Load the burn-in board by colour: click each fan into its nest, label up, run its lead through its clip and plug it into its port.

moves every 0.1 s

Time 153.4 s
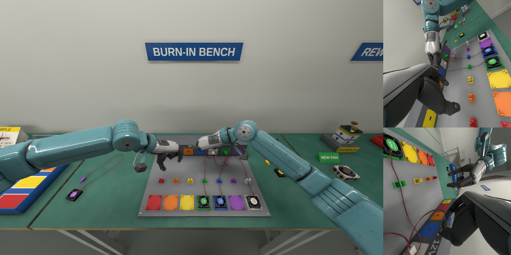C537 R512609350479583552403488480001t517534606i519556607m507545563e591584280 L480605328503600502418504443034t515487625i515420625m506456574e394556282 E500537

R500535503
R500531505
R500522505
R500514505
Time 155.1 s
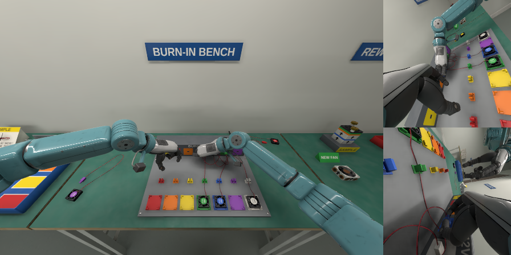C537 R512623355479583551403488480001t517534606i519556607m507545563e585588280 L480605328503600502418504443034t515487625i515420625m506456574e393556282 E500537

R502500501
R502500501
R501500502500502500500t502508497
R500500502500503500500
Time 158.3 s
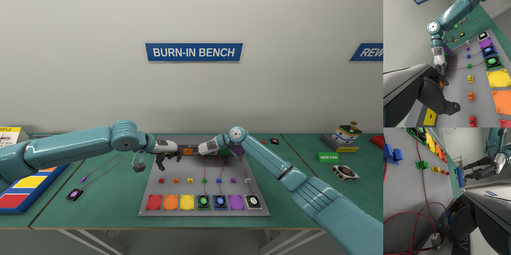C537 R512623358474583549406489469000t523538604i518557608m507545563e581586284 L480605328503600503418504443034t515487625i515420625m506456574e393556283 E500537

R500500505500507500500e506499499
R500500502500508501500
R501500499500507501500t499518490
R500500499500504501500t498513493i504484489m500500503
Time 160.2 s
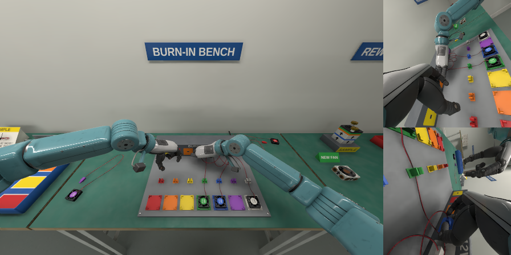C537 R512622353491581558400492496010t515529607i518563608m506543574e588589278 L480605328503600502418504443034t515487625i515420625m506456574e393556282 E500537

R498498492502508499500t502503499
R500500497
hold
Rt501502500i500497500
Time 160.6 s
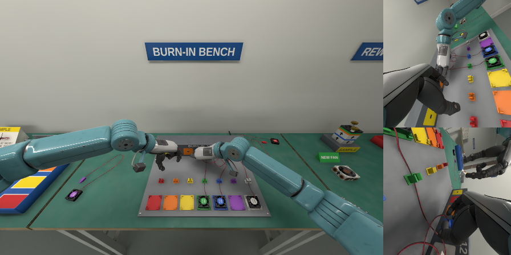C537 R512622352494581559400492500007t517531606i518563608m506543574e589590276 L480605328503600502418504443034t515487625i515420625m506456574e393556282 E500537

Rt501504500i501495500
Ri501495500
Rt500503500i500496500
Rt500502500
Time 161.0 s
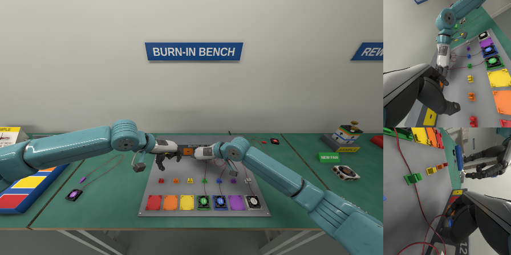C537 R512622352494581559400492500000t518536607i518557608m506543574e589590276 L480605328503600502418504443034t515487625i515420625m506456574e393556282 E500537

Rt500502500
Rt500500499i500497499
Rt501508495i502490494m500500498
Rt500500499i500499499m500500501
R500500503t500500501i500503501
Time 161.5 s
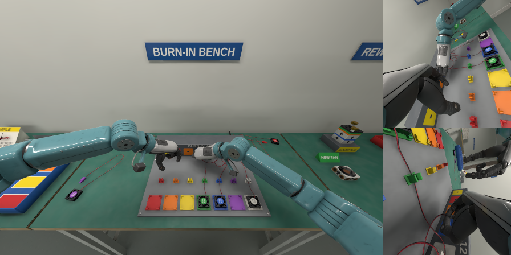C537 R512622352494581559400492500000t518539604i519552606m506543573e589590276 L480605328503600502418504443034t515487625i515420625m506456574e393556282 E500537

R500500506t500498503i499505503
R501500508t500499502
R502500508
R503499509i500501500
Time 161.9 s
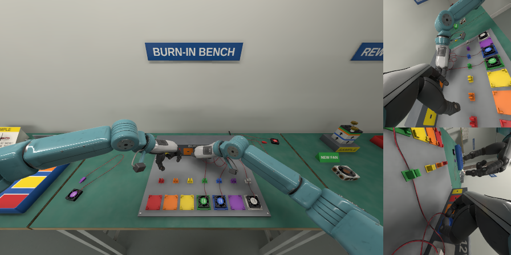C537 R512622354494581559400492500000t519538606i519556608m506543575e588589277 L480605328503600502418504443034t515487625i515420625m506456574e393556282 E500537

R503500510
R503499511t498499501
R504499513i499500501
R504499514t498502499i500497500m500500499
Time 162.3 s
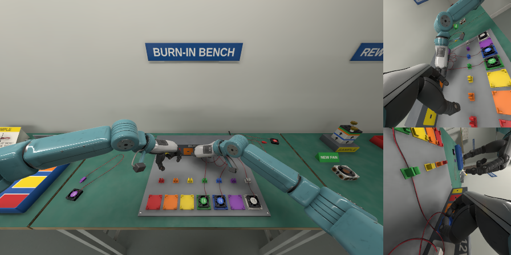C537 R512623355493581558400492499000t520538605i519556606m506543575e588589279 L480605328503600503418504443034t515487625i515420625m506456574e393556283 E500537

R505500516t499508496i501492497m500500497
Rt500514492i502487493
R506498514t499515491i502487493m500500497
R505498507t499511494i501490496m500500497
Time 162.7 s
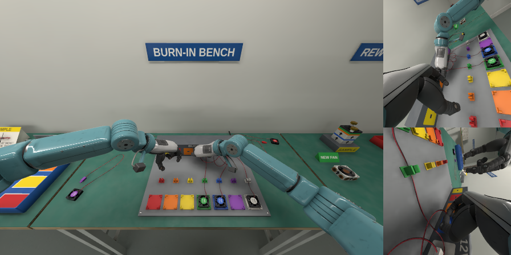C537 R512623356493581558400492499000t521543603i520553603m506543571e587589279 L480605328503600503418504443034t515487625i515420625m506456574e393556283 E500537

R503498501t499510495i501491497
R502498497t498504498i500495499m500500499
R501499494t497493501i499507502m500500502
R500500492t496485503i498514503m500501503
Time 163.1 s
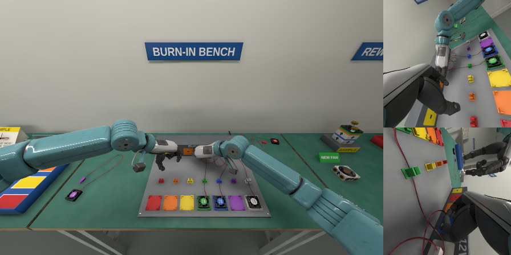C537 R512622353494580559400492500000t520541604i519554606m506543570e589589277 L480605328503600502418504443034t515487625i515420625m506456574e393556282 E500537

R499500490t497483503i498514502m500501503
R499496494499500500500m500500502 L500496500
R500491497497500500500t499496500m500500502 L500492500
R500482496494500500500t500500499 L500486500
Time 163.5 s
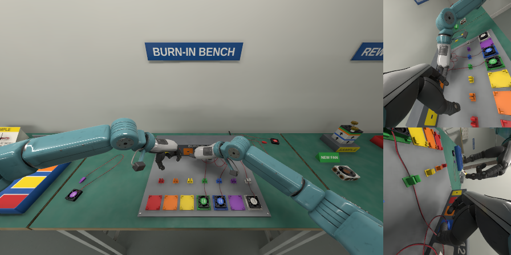C537 R512621351494582558400492500016t517526607i517568608m506544573e590589276 L480604328503600502418504443034t515487625i515420625m506456574e393556282 E500537

R500474494491499500500m500500501 L500481500
R499465493488499500500i500499500 L500478500
R499458492485499500500 L500479500
R499455490484499500500 L500479501
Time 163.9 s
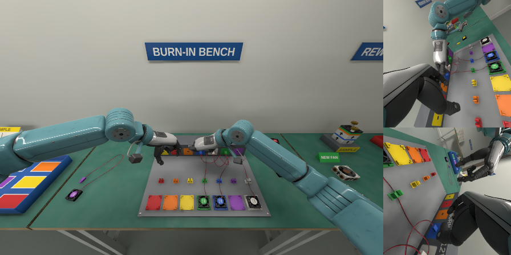C537 R511607347493590543400492500015t517526606i517568608m506544574e589582282 L480595328503600502418504443034t515487625i515420625m506456574e393552283 E500537

R500457490484499500500 L500480500
R501465493487499500500 L500484500e500488501
R500476495491499500500 L500489500e501491501
R500487497 L500494500
